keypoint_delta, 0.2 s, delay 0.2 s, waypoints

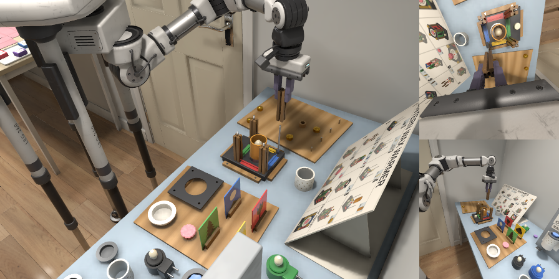R 157 508 731, 0 100 -1, -79 0 62, 19. Base. Camera 754, -6 66 75, 100 8 0

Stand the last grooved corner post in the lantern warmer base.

R500508500485501512515500489 B500500500
